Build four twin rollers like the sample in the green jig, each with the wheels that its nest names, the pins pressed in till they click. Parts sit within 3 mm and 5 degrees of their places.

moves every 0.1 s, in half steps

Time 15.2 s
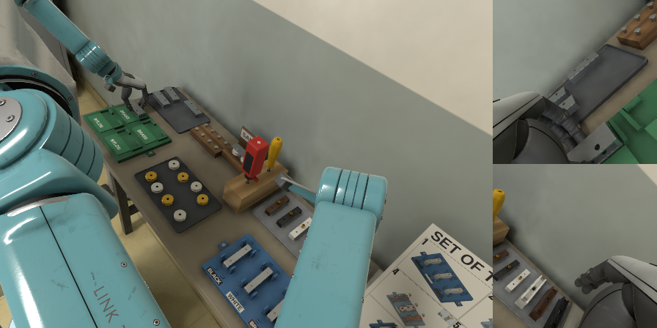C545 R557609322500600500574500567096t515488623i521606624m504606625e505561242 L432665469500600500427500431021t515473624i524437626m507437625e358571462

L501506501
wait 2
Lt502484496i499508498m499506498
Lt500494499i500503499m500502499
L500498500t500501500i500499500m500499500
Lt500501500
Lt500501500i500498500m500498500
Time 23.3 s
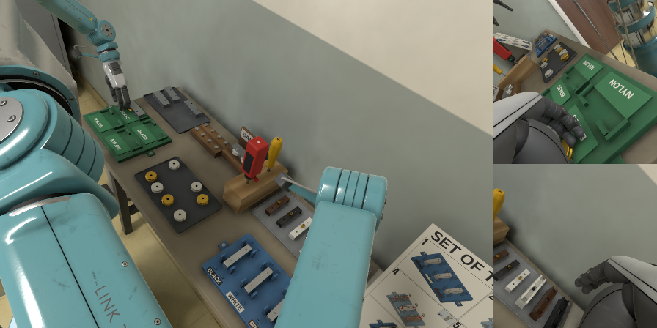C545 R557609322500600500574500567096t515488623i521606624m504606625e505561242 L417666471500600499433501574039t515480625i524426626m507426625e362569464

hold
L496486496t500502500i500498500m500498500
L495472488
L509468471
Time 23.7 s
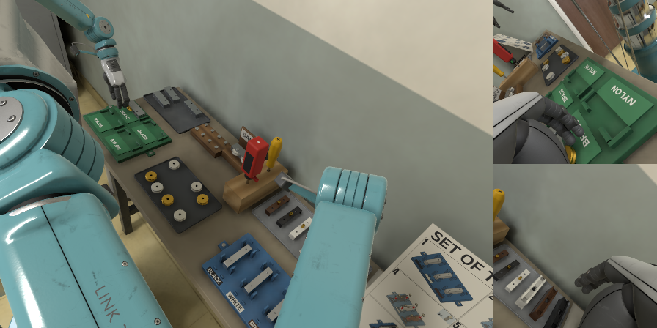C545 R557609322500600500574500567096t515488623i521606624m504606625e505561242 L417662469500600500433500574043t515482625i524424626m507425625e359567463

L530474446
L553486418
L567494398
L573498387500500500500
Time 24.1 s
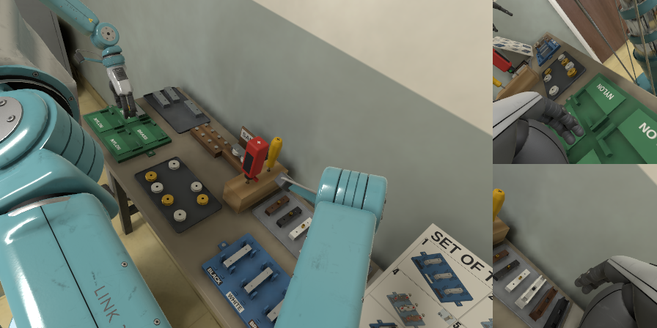C545 R557609322500600500575500567096t515488623i521606624m504606625e505561242 L429659451500600500433500574043t515482625i524424626m507424625e361564464

L573500387e557504510
L572500385e566512508
L572498385e576520504
L573498384e585522499
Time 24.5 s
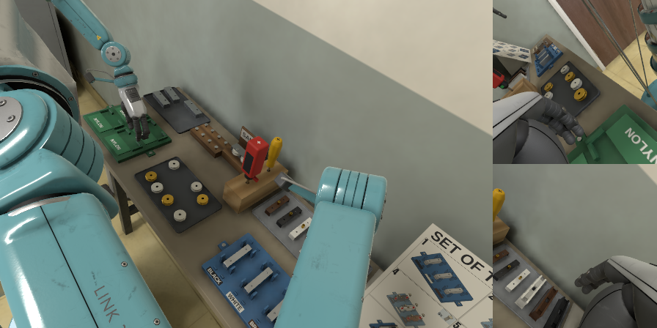C545 R557609322500600500575500567096t515488623i521606624m504606625e505561242 L444659427499600500433500574043t515482625i524424626m507424625e375566466

L574500385e590530492
L574500385e580554482
L572500385500500500500e564584470
L573500387e556600455
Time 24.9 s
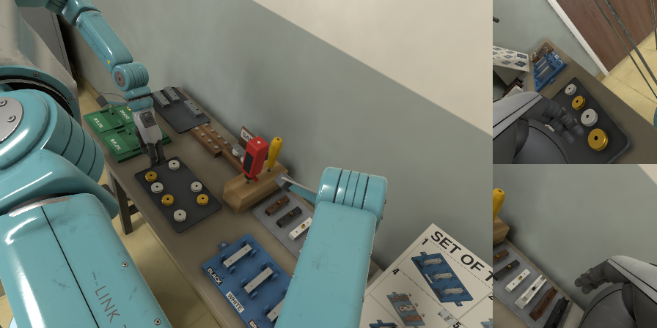C545 R557609322500600500575500567096t515488623i521606624m504606625e505561242 L460659402499600500434500575043t515482625i524424626m507424625e393577462

L573502389e553608439
L568508396e547610426
L560518408e538600420
L542522436e525574432
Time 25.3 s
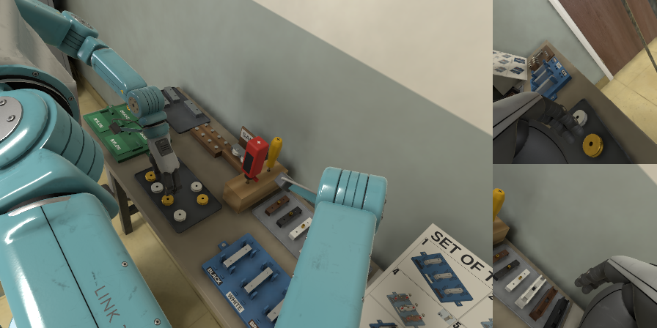C545 R557609322500600500575500567096t515488623i521606624m504606625e505561242 L473661381499600499433500574043t515482625i524424626m507424625e404599448

L525522462e511548452
L511516485e500526476
Le498510491
hold
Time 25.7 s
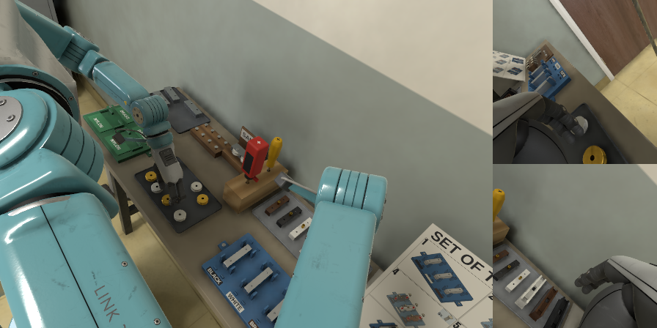C545 R557609322500600500574500567096t515488623i521606624m504606625e505561242 L476664378500600500433500574043t515482625i524424626m507424625e405606441

hold
hold
L499524501t500496500i500504500m500503500e491516490
L499542501500500497500t500494500i500506500m500505500e483528478
L497534500t500494500i500507500m500505500e486522481
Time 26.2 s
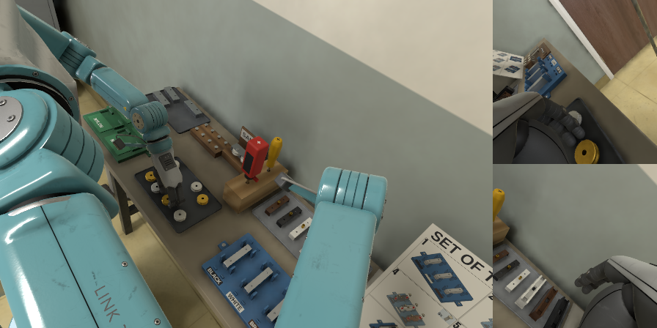C545 R557609322500600500574500567096t515488623i521606624m504606625e505561242 L475669378500600500433500574035t515478625i524428626m507428625e403609439

Lt500494500i500507500m500505500e493508493
Lt500495500i500507500m500505500
Lt500495499i500507499m500505500
Lt500500499i500502499m500505500
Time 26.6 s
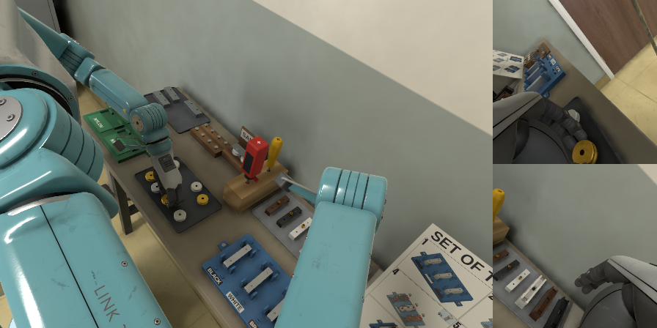C545 R557609322500600500575500567096t515488623i521606624m504606625e505561242 L475669378501600500433501574027t515475625i524434626m507433625e402610438

Lm500502500
Lt501493499i499505499
L500494500t501488498i499506499m500501499
L500480500t501489498e495508494
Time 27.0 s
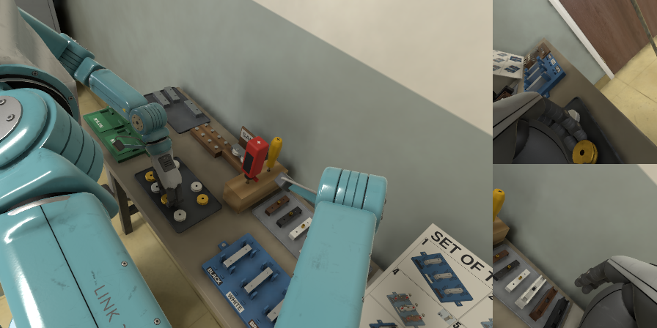C545 R557609322500600500574500567096t515488623i521606624m504606625e505561242 L475669378501600500433501574026t515474624i524434626m507434625e402610438

L497464508m499503498e482512495
L486454523i499507499e469512501
L469458552i499507498e447506513
L451472584t501490498i499508498e427490536
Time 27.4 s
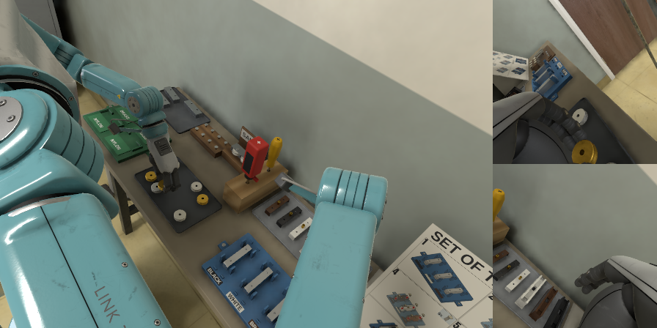C545 R557609322500600500574500567096t515488623i521606624m504606625e505561242 L471660386501600500433501574025t515474624i524434626m506434625e395612439

L440488604t501489498m500504499e418470552
L436496611t502488497
L436500611
L436500611i499508498
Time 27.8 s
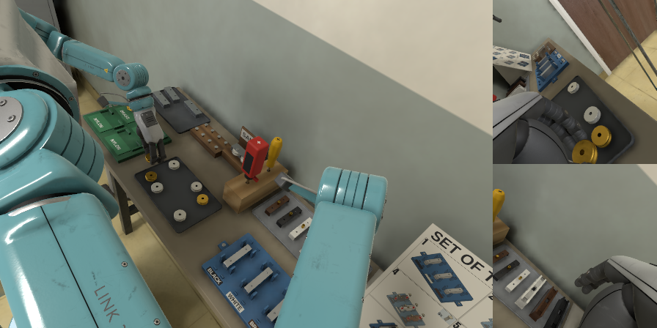C545 R557609322500600500574500567096t515488623i521606624m504606625e505561242 L457659409501600500433501574025t515474624i524434626m506434625e377604449

L436500611
L434502612
L434502612
L436500611
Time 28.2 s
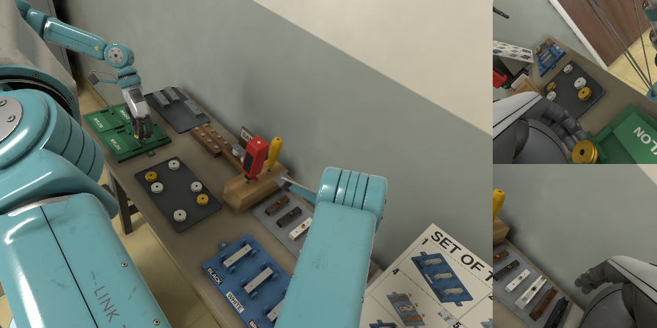C545 R557609322500600500574500567096t515488623i521606624m504606625e505561242 L443659433501600500433501574025t515474624i525434626m506434625e362594454

L437500610
L437502607
L445508595
L459518574
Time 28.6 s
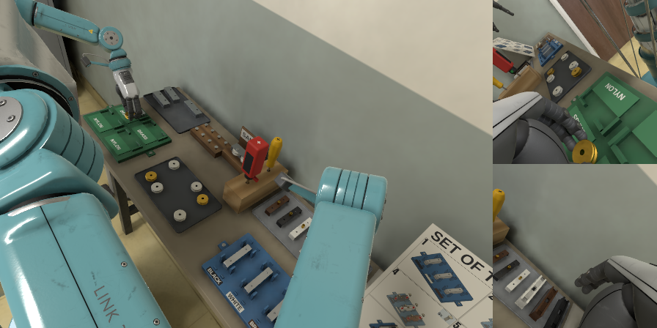C545 R557609322500600500574500567096t515488623i521606624m504606625e505561242 L431661454501600500433501574025t515474624i525434626m506434625e354588455

L476526548
L493528522
L501520507
L503510500
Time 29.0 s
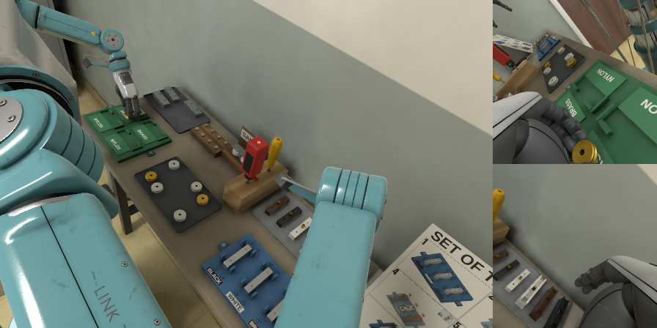C545 R557609322500600500575500567096t515488623i521606624m504606625e505561242 L429665459501600500433501574025t515474624i525434626m506434625e355589455

hold
hold
hold
L501502501t501494499i499504499m500502499
L503504503500500503500t500501500i500501500m500501500
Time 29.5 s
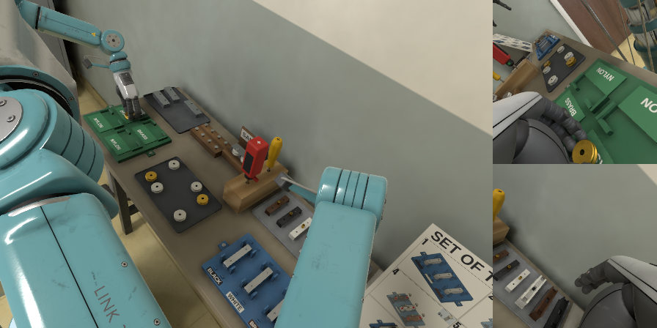C545 R557609322500600500574500567096t515488623i521606624m504606625e505561242 L430666459501600500433500574025t515475624i524434626m506434625e356590455

L501504501i500499500m500499500
Lt500501500i500498500m500498500
Lt500501500i500497500m500497500
L497496497t500502500i500497500m500497500
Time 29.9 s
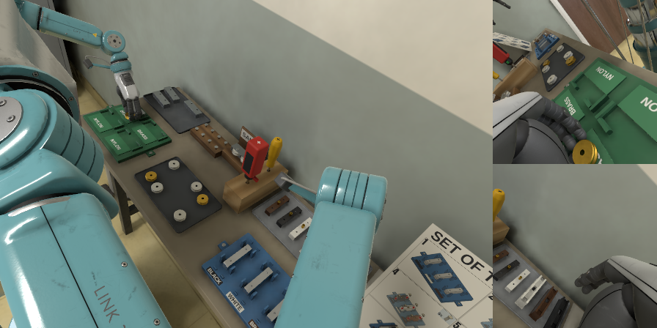C545 R557609322500600500574500567096t515488623i521606624m504606625e505561242 L430666459500600500433500574030t515477624i525431626m506432625e357590455

L484492485t500506500i500493499m500494500
L470490476
L459492481t501502500i499496499
L456496496i499499500
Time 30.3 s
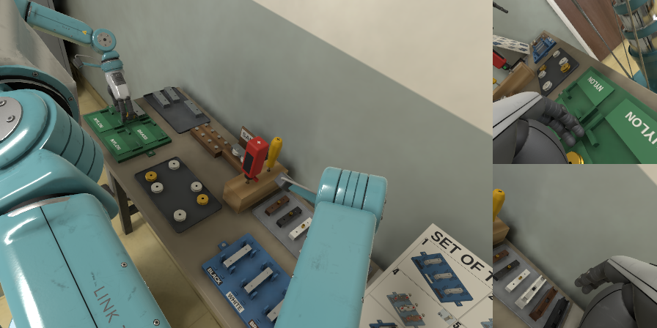C545 R557609322500600500574500567096t515488623i521606624m504606625e505561242 L423664456500600500433499574040t515481624i524425625m506427625e351586454

L464500511
L478502520i500501500
L500500524
L517500525
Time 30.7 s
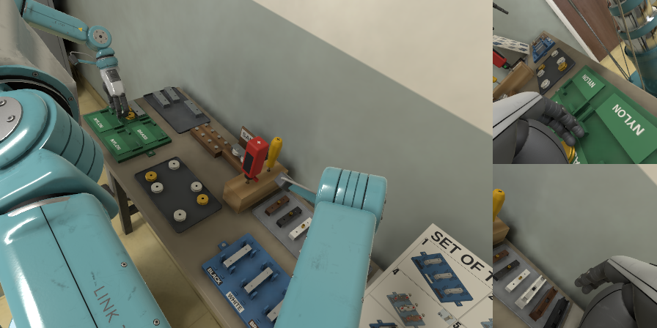C545 R557609322500600500575500567096t515488623i521606624m504606625e505561242 L420664460500600500433500574039t515481624i524426625m506426625e348585454

L527504524
L526508523
L518506514
hold
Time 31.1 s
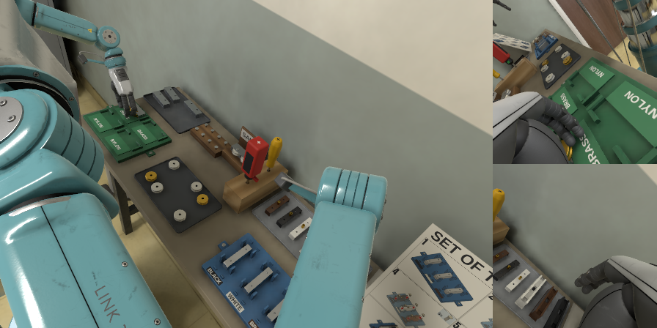C545 R557609322500600500575500567096t515488623i521606624m504606625e505561242 L424666463500600500433500574039t515481624i524426625m506427625e354588455

hold
Lm500499501
hold
L497494500t500501500i500498500m500497500
L493480495m500497500
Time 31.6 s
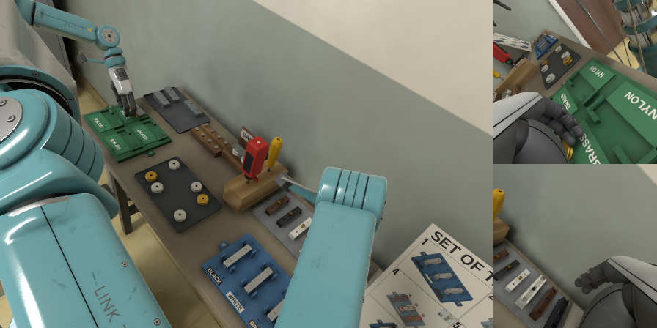C545 R557609322500600500574500567096t515488623i521606624m504606625e505561242 L424664463500600500433500574041t515481624i524425625m506425625e354588455

L492476494i500499500
L496486496t500501500m501500500
Lm500501500
hold
hold
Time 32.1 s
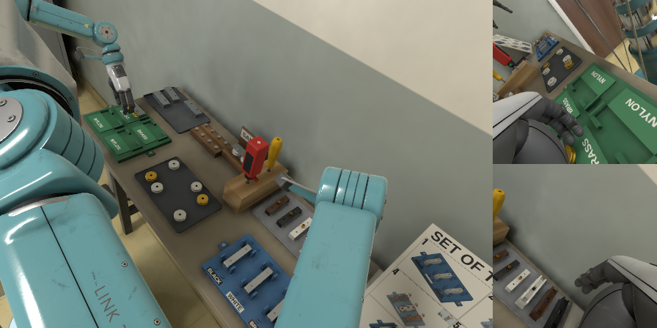C545 R557609322500600500574500567096t515488623i521606624m504606625e505561242 L423662463500600500433500574042t515482624i524424625m506424625e352586455

Le501492504
Le502480509
Le506474513
Le508472515
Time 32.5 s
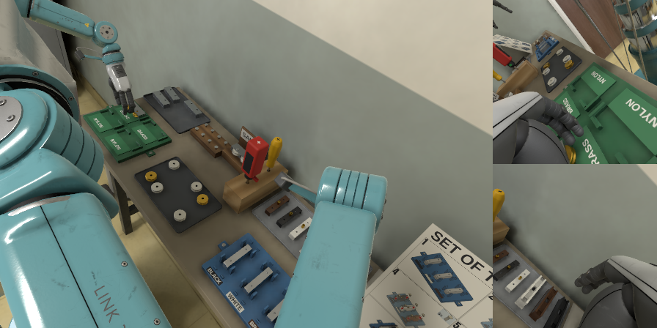C545 R557609322500600500575500567096t515488623i521606624m504606625e505561242 L423662462500600500433500574042t515482624i524424625m506425625e352582457

Le506472513
Le509472513
Le511474512
Le511474512
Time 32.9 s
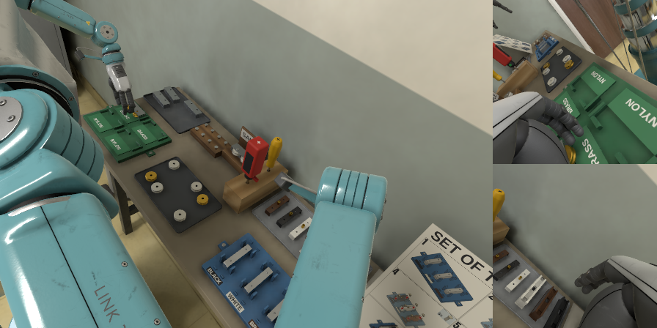C545 R557609322500600500574500567096t515488623i521606624m504606625e505561242 L423662462500600500433500574042t515482624i524424625m506425625e354577460

Le512474511
Le512476511
Le514476509
Le514476509
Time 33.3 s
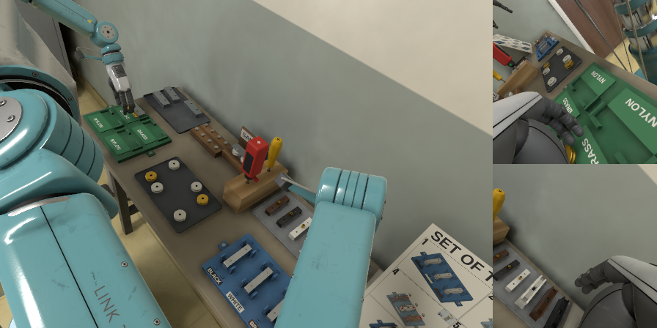C545 R557609322500600500574500567096t515488623i521606624m504606625e505561242 L423662462500600500433500574042t515482624i524424625m506425625e357572462

Le516474509
Le516476509
Le519474510
Le521474508
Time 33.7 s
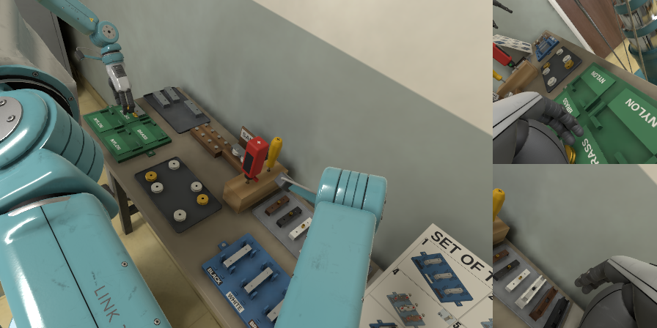C545 R557609322500600500575500567096t515488623i521606624m504606625e505561242 L423662462500600500433500574042t515482624i524424625m506425625e361566464

L504494502502494496500
L514484506505478488500
L532478512508460476500
L568478525508440466500
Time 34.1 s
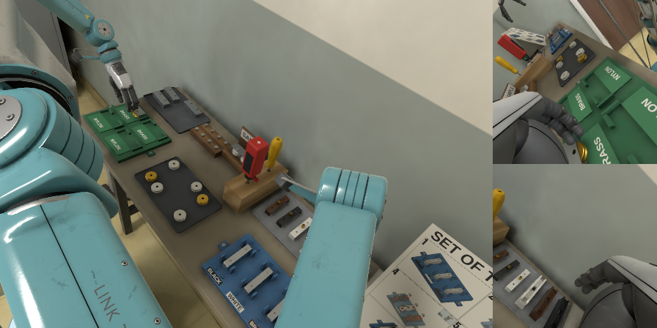C545 R557609322500600500574500567096t515488623i521606624m504606625e505560242 L427659464508600504423504563042t515482624i524424625m506425625e357564463

L596484538504428462500
L612492547498422467500
L622498549490422477500
L628498550482422489500
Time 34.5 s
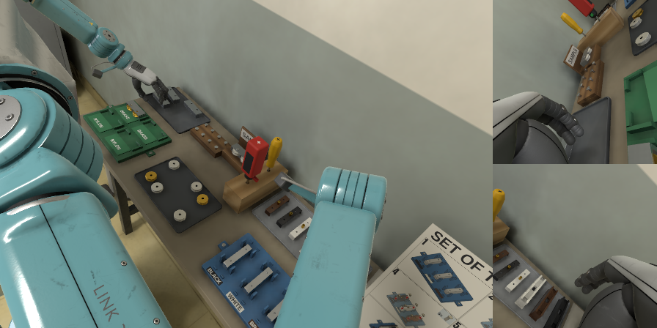C545 R557609322500600500575500567096t515488623i521606624m504606625e505560242 L450657473525596512404524514042t515482624i524424625m506425625e361571463

L626502548477422502500
L618510545475422514500
L603520540476426524500e676462493
L575520533481438527500e651470477
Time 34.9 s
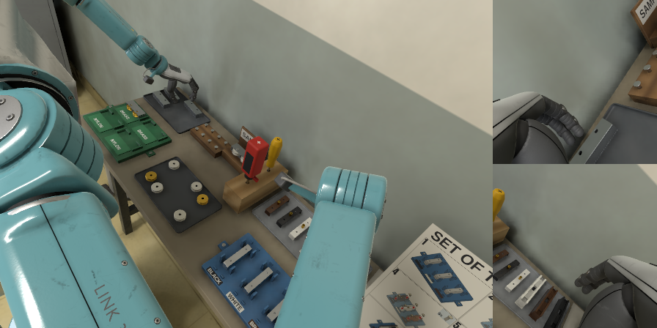C545 R557609322500600500575500567096t515488623i521606624m504606625e505560242 L474660482512599505410513458042t515482624i524424625m506425625e392567465

L546516521487452522500e609484472
L521508508494474514500e556496482
L508502500e520500493
Le504502499
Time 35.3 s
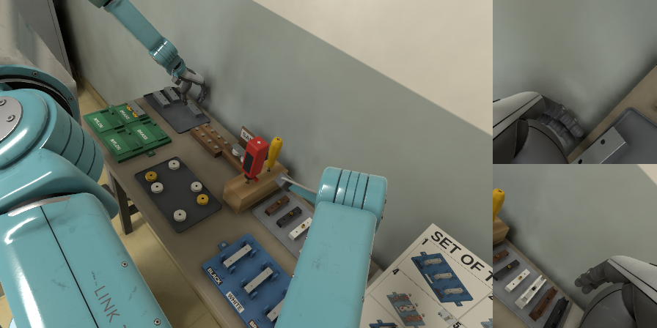C545 R557609322500600500574500567096t515488623i521606624m504606625e505561242 L479662485500600500421500439042t515482624i524424625m506425625e407565461

L501500501501500499500
hold
hold
L501504499t500499500
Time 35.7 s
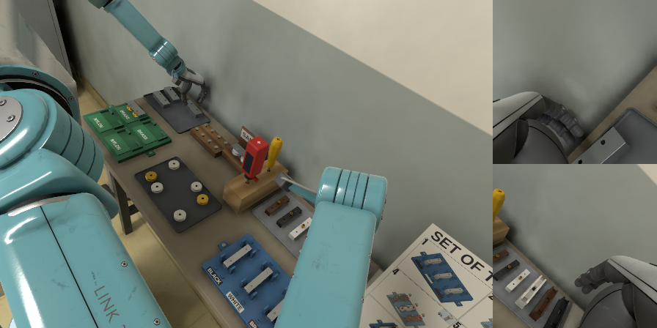C545 R557609322500600500574500567096t515488623i521606624m504606625e505561242 L479662485500600500421501439042t515482624i524424625m506425625e406565461

L502526496500502500500t500495500i500504500m500505500
L502546493e499548490
L499536496499502501500t500495500i500504500m500505500e495542494
L497514500t500496500i500504500m500505500e496518498
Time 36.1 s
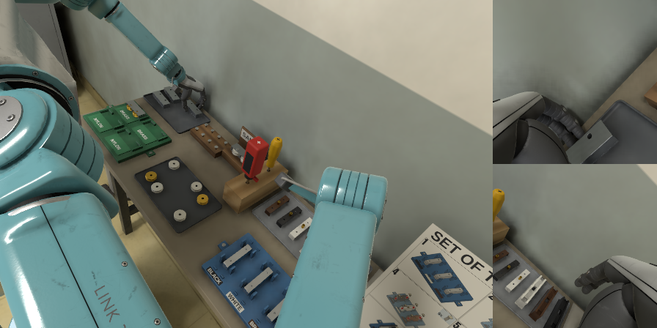C545 R557609322500600500575500567096t515488623i521606624m504606625e505561242 L479668484500600500420500440033t515477624i524429625m506430625e406572460

L499504501500500500500t500496500i500504500m500505500e500504500
Lt500496500i500504500m500505500
Lt500496500i500505500m500505500
Lt499500500m500501500
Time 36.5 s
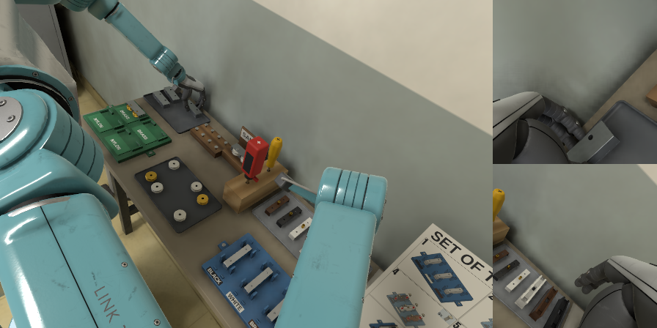C545 R557609322500600500574500567096t515488623i521606624m504606625e505561242 L480668484500600500420500440025t515473625i524432625m506435626e406572460

Li500505500
Li500505500
Li500505500m500499500
L500494500t501495499i499501499m500502499
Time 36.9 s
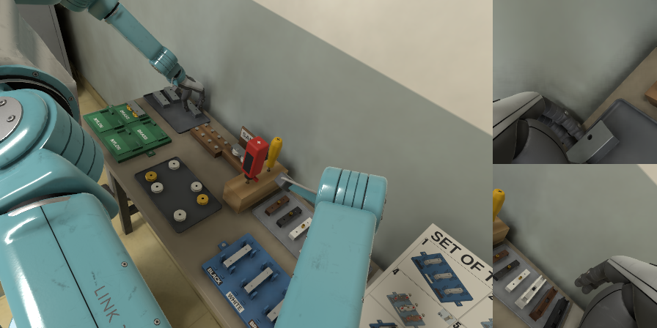C545 R557609322500600500574500567096t515488623i521606624m504606625e505561242 L479669484500600500420500440024t515475625i524437626m506435625e406572460

L503482500t501487497i499503498m500505498
L503470500t502480495i499506498m500508497e488484508
L503458500t502481494i499509498m500509497e478484512
L500462497500510500500m499510496e472488511
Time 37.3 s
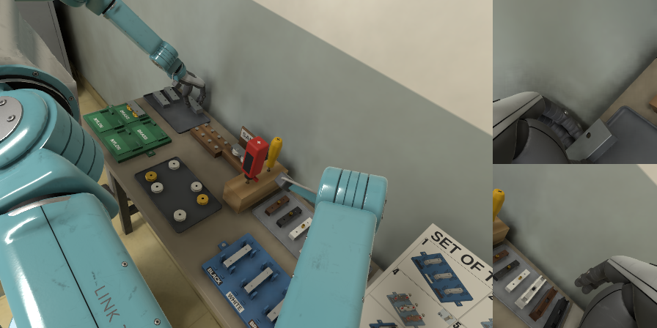C545 R557609322500600500575500567096t515488623i521606624m504606625e505561242 L480663484500600500420500439019t515470624i524437625m507435625e404570461

L496476496500528500500i498509497m499511495e474492510
L493488493500538500500m499511496e485488508
L495492491500538500500e498480504
L493492490500534500500e505472503
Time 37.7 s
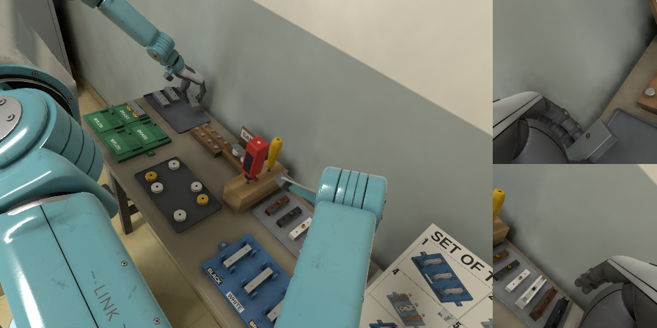C545 R557609322500600500574500567096t515488623i521606624m504606625e505561242 L479660483500600500409500460019t515471624i523438625m506436625e400567463

L492492491500530500500e507476502
L492492491500530500500e494490503
L492492488500534500500e470520505
L487496479499542501500e449550506
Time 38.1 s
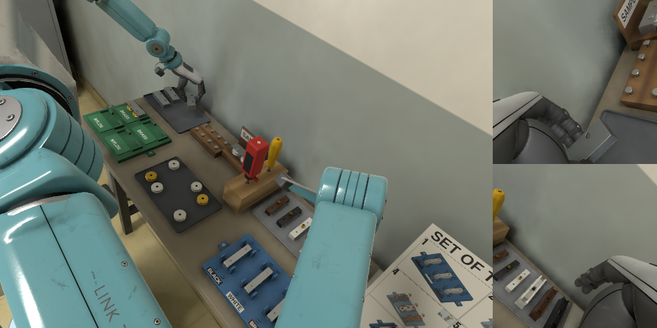C545 R557609322500600500574500567096t515488623i521606624m504606625e505560242 L477658480500600500402500481018t515471624i523438625m506436625e399565463

L480496475499550501500e445562501
L478494472499558499500e453558496
L474496467500568497500
L470498460500578500500
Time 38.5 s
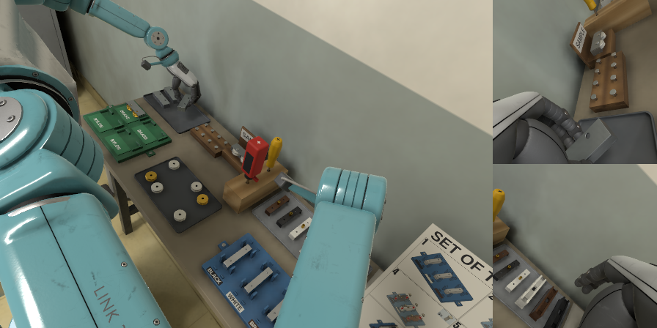C545 R557609322500600500574500567096t515488623i521606624m504606625e505561242 L472657474500600500403500522018t515471624i523438625m506436625e389577463

L470498457500582500500
L468500456500584500500
L468502456500584500500
L468500456500584500500e536502492
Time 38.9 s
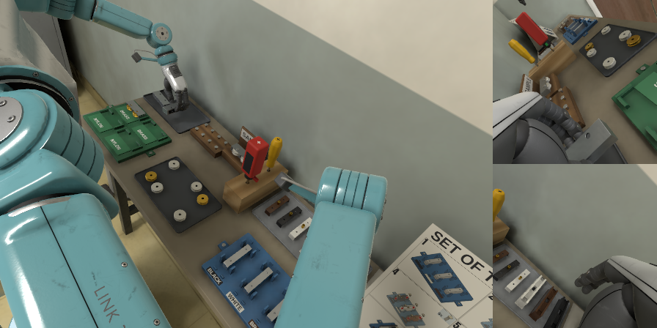C545 R557609322500600500575500567096t515488623i521606624m504606625e505561242 L466657465501600500432501574018t515471624i523438625m506436625e391581461

L468500456501584501500e539496492
L470500457501584501500e540496491
L468504459501584501500e539498489
L468504459501584501500e539498489
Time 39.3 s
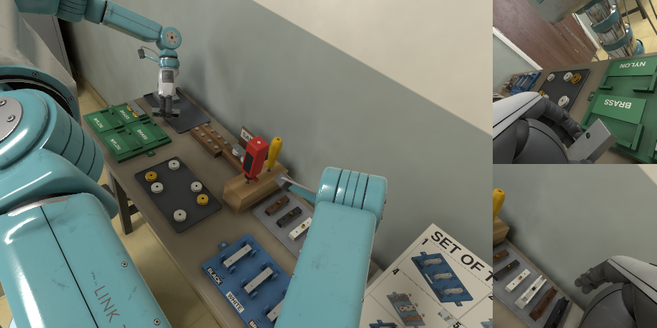C545 R557609322500600500575500567096t515488623i521606624m504606625e505561242 L459657456501600499486501599018t515471624i523438625m506436625e399581460

L471508462501584501500t501482495m500511495e539500487
L475510466501584501500e540500485
L479514473501584501500e542500484
L483514478501580501500
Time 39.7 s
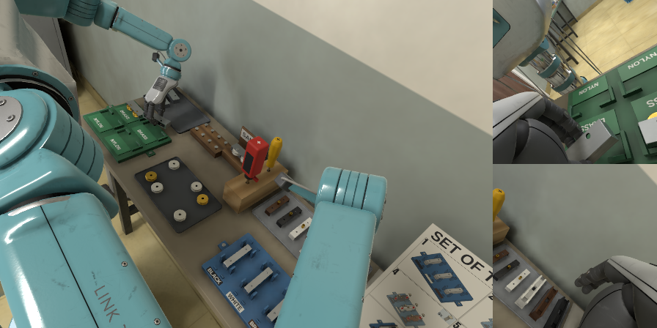C545 R557609322500600500575500567096t515488623i521606624m504606625e505561242 L453659449501600499546500589019t514471624i523438625m507436625e407581457

L488512484501566501500i500507498
L491510487501548501500
L493508493500526500500
L496506496
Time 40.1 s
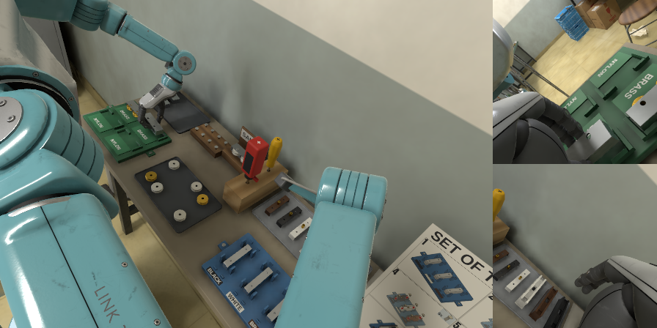C545 R557609322500600500574500567096t515488623i521606624m504606625e505561242 L451661446500600499575500566019t514471624i524438625m507436625e411582455

hold
L499500499
hold
hold
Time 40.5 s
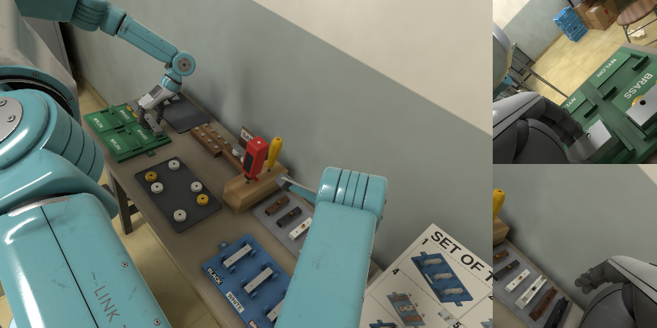C545 R557609322500600500574500567096t515488623i521606624m504606625e505561242 L451662445500600499575500566019t514471624i524438625m507436625e411582455

L500502500501500499500
L501514499506496489500
L500524497510492478500
L503518500508494482500t503482494m498512494
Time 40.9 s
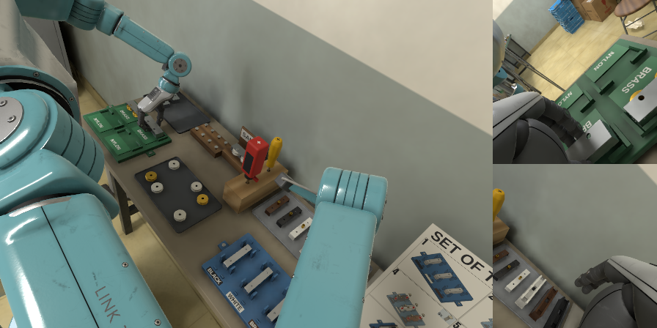C545 R557609322500600500574500567096t515488623i521606624m504606625e505561242 L452664445508600504573492568019t514471624i524438625m507436625e407582456

L505508503
L505506503
L503506503
L501504501
